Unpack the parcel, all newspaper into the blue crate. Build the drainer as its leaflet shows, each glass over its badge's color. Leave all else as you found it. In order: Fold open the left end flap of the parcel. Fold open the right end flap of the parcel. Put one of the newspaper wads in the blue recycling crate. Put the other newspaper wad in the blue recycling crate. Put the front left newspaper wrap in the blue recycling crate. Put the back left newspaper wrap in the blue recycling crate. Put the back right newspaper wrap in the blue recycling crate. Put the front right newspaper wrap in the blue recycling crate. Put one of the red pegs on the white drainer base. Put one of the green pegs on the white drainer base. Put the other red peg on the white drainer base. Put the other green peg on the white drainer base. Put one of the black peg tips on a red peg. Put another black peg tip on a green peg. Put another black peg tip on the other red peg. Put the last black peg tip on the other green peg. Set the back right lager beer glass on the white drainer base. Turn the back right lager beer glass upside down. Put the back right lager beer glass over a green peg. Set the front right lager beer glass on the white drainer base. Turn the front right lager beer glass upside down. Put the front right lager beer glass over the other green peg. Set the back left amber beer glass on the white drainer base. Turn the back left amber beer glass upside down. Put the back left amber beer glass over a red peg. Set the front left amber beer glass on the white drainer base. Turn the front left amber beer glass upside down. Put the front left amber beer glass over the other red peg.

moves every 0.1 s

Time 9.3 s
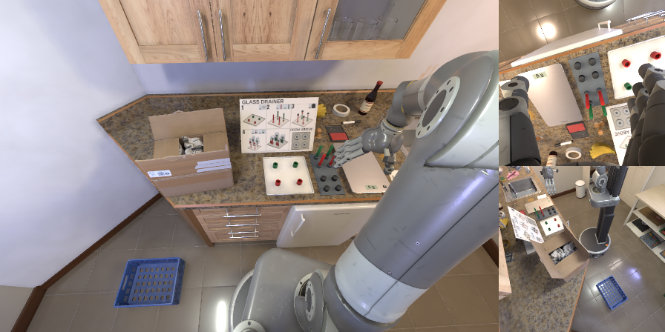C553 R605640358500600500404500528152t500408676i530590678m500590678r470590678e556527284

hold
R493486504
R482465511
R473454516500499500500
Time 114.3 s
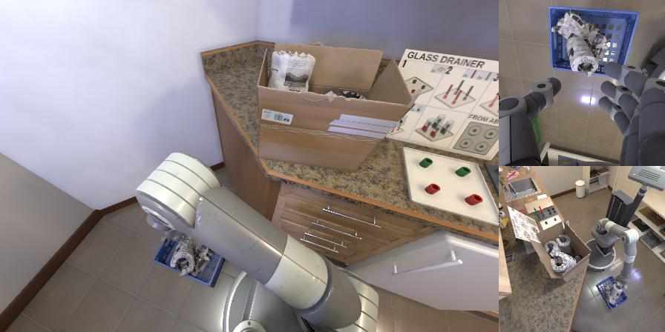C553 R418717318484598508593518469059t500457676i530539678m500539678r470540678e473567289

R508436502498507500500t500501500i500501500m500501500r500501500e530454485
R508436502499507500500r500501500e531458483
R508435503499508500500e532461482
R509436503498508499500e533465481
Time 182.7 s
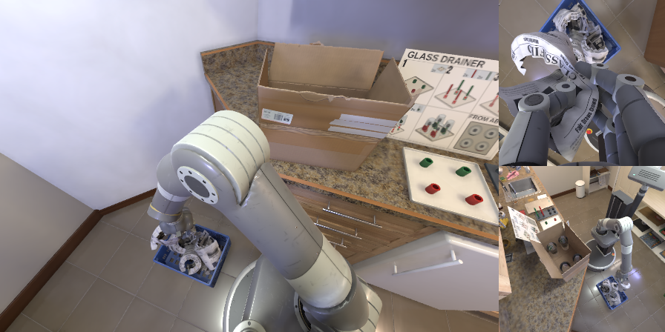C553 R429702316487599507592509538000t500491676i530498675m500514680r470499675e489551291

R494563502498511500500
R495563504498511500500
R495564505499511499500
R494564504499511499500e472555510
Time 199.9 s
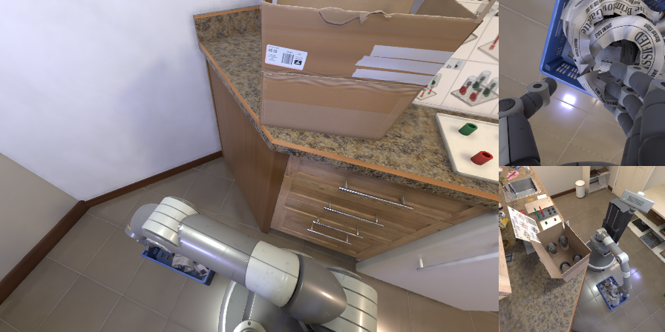C553 R387748316485599505599515502075t500450676i530548678m500548678r470548678e458604289

R501521500e500521500
R500518500e500519500
R500510500e500511500
R500503500e499505500
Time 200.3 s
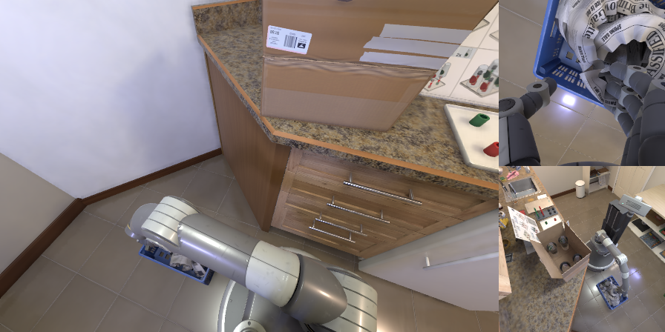C553 R387747316485599505599515502075t500450676i530548678m500548678r470548678e458604289

Re500501501
hold
hold
hold
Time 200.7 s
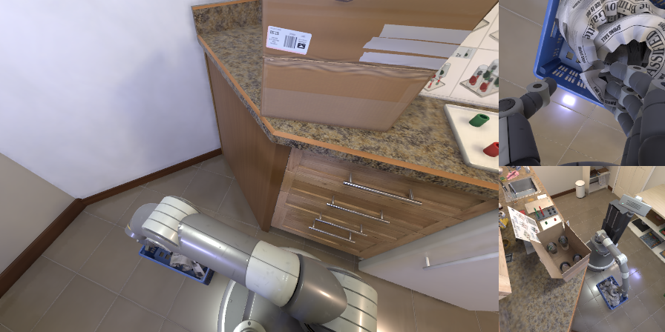C553 R387747316485599505599515502075t500450676i530548678m500548678r470548678e458604289

hold
hold
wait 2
R500511500
R500523500
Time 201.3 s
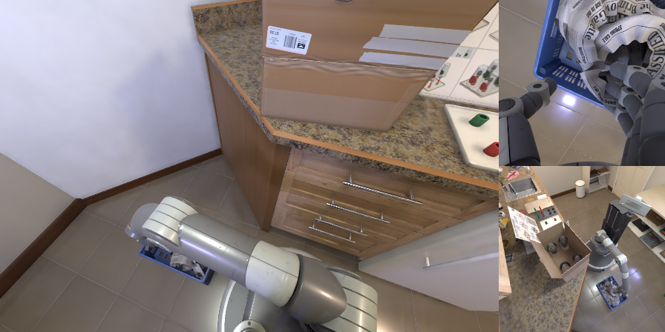C553 R386749316485599505599515502075t500450676i530548678m500548678r470548678e457606289

R501529500
R500526500
R500526500
R500527500
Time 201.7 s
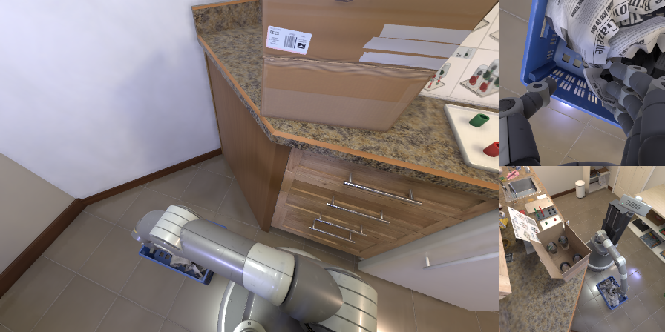C553 R387761316486599505599514502075t500450676i530548678m500548678r470548678e457618289

R500527500
R500526500
R500527500
R500525500t500496500i500504500m500504500r500504500
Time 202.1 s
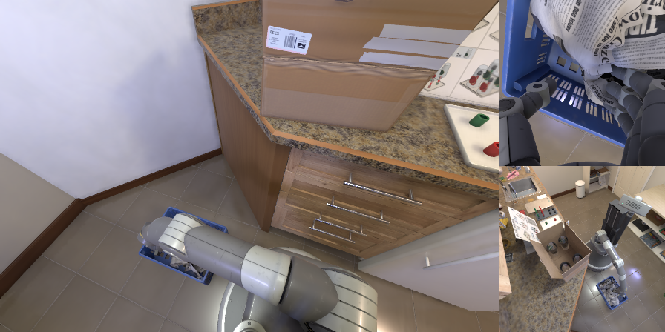C553 R387773316486599505599514502075t500450676i530548678m500548678r470548678e457631289

R500515500t500487500i500513500m500513500r500515500
Rt500481500i500521500m500521500r500526499
Rt500482500i500519500m500519500r500528498
Rt500486500r500522498
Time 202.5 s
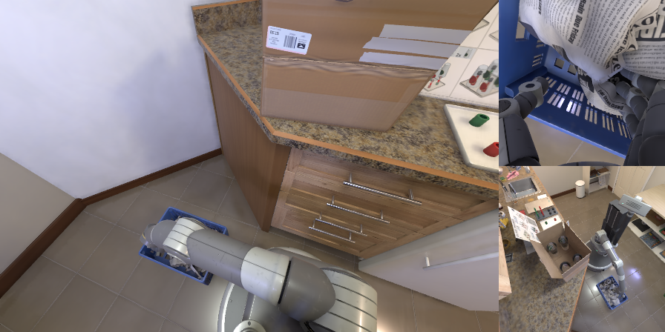C553 R387777316485599505599514502108t500435676i530566679m500566678r470571678e458635288

Ri500504499r500513498
Rr500505499
R500500500t500499500r500500499
Rr500496501
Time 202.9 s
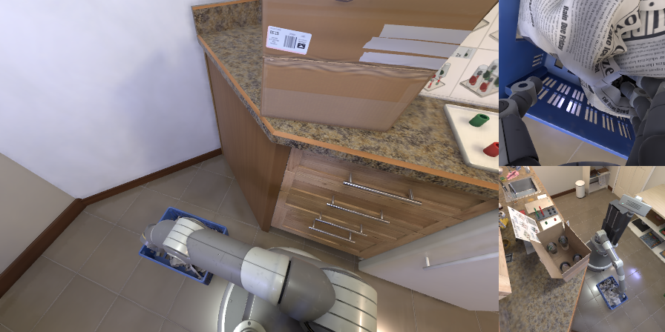C553 R387777316485599505599515502119t500428676i530570678m500571678r470582676e458635288

Rt500499500r500494501
Rr500492502
Rr500492501
Rr500494501
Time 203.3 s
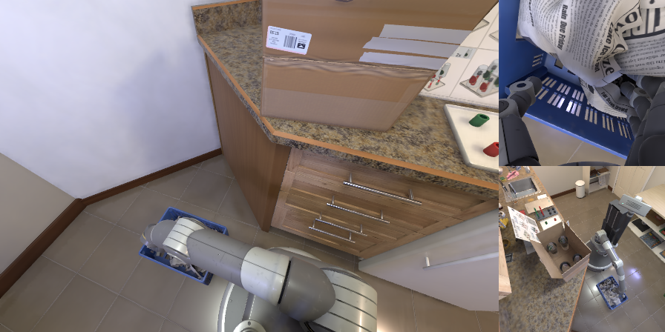C553 R387777316485599505599515502120t500427676i530570678m500571678r470574678e458635288

hold
hold
R505498494
R512496487r500499500
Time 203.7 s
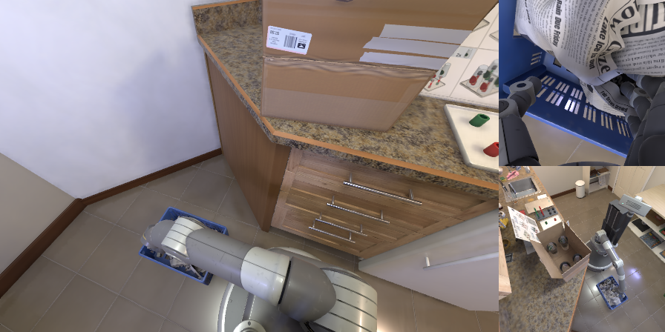C553 R388776314485599505599515502120t500427676i530570678m500571678r470572678e458633288

R516492483
R516490483
R512484486r500499500
R508477490
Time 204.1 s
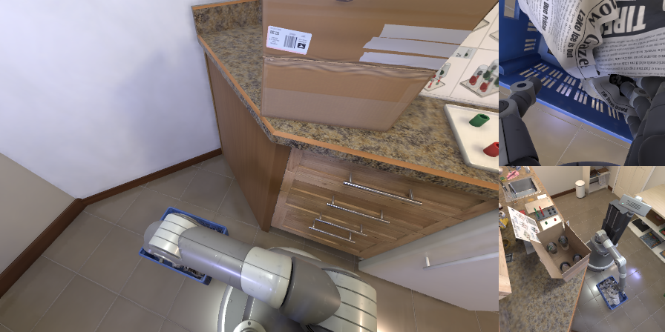C553 R394771308485599506599515502120t500427676i530570678m500570678r470571678e456621286

R504470492500500499500
R502467493
R501466494
R502467494
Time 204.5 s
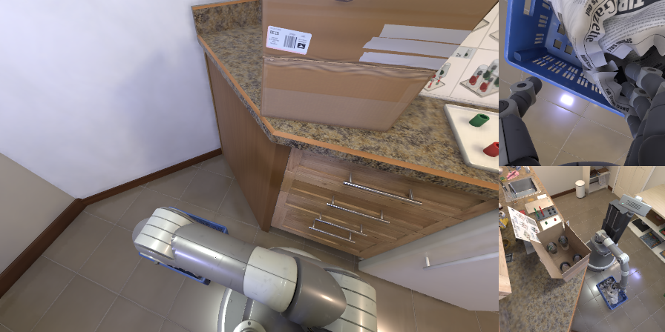C553 R395756305485599506599515502120t500427676i530570678m500571678r470571678e455606283

R501477495
R500491498
hold
R500500500
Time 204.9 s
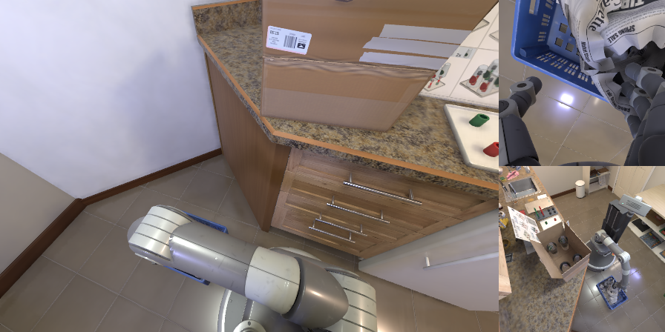C553 R396752304485599506599515502120t500427676i530570678m500571678r470571678e456600282

hold
hold
hold
hold
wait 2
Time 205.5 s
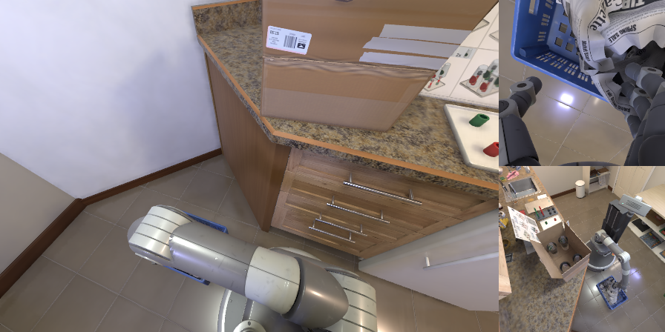C553 R396752304485599506599514502120t500427676i530570678m500571678r470571678e456600282

R490504504
R480508509
R477510510
R477509510
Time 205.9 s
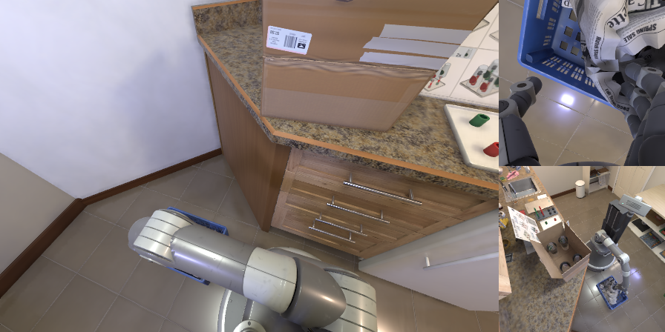C553 R389755307486599505599514502120t500427676i530570678m500571678r470571678e455608282

R476509510
R477510510
R482512508
R487515506
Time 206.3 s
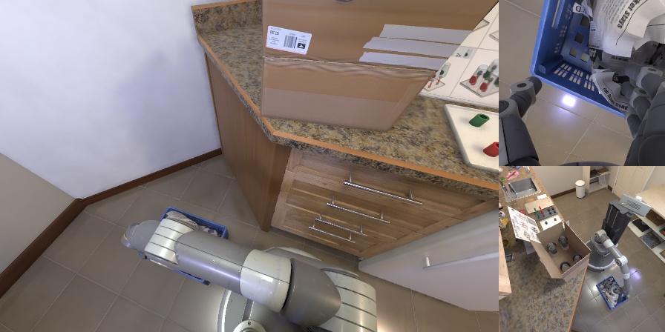C553 R379760311486599505599514502120t500427676i530570678m500571678r470571678e455622283

R492518503
R497520501
R500513500
hold
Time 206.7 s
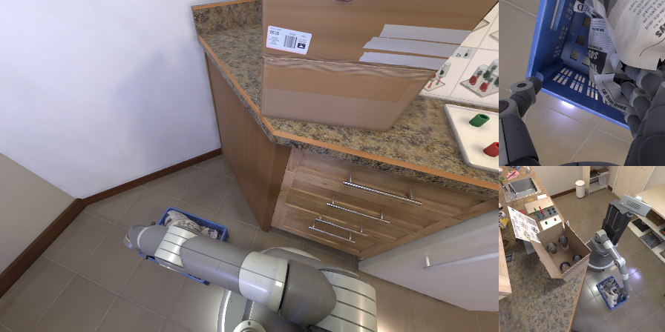C553 R377767312486599505599514502120t500427676i530570678m500571678r470571678e455632282

hold
hold
Rr500500501
hold
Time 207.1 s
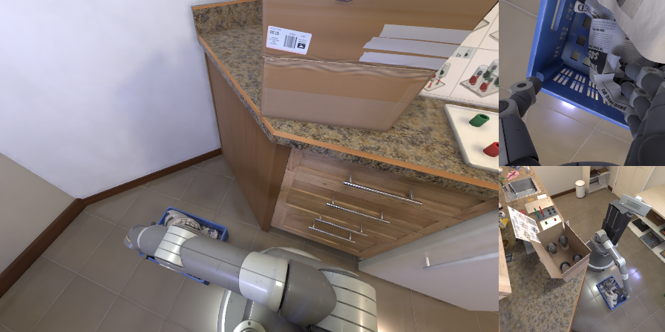C553 R377767312486599506599514502120t500427676i530570678m500571678r470571678e455632282

Rt500499500i500505500m500502500r500505500
Rt500493501i500518498m500507501r500515497
Rt500486501i500537490m500514501r500533492
Rt500483500i500544483m500516500r500545482
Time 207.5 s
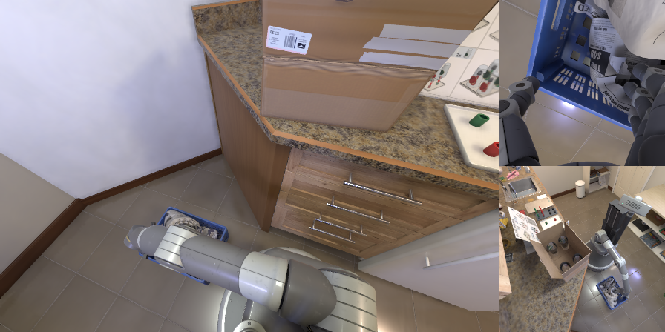C553 R377767312486599506599514502135t500420677i530588676m500579679r470586676e455632282

Ri500535483m500512499r500534484
Rt500494499i500519488r500519488
R500500500500501500500t500497499i500508493r500508494
Rr500505496
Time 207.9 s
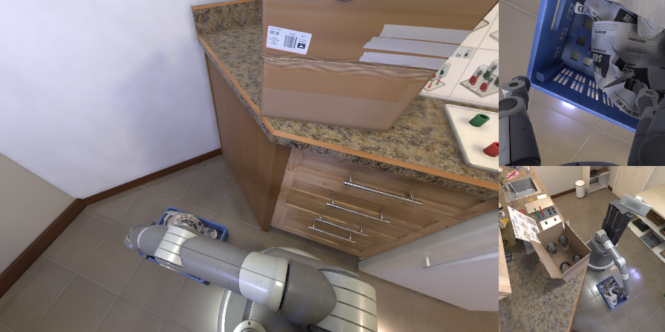C553 R377767312486599506599514501152t500409676i530622659m500591678r470620660e455632282

Rr500504497
Rr500503498
hold
hold
hold
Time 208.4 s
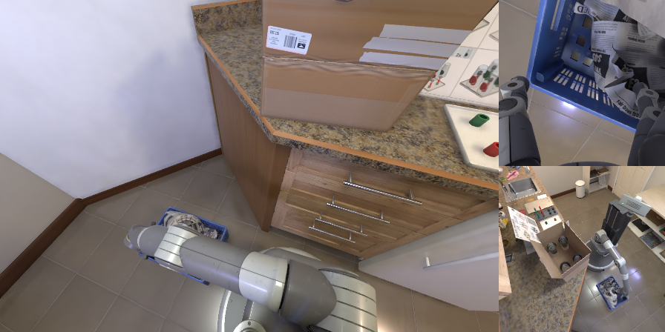C553 R377767312486599506599514501152t500408676i530624657m500591678r470625657e455632282

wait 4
R500497500
R500492500e501493502
R500487500e501488502
R500482500e500483500
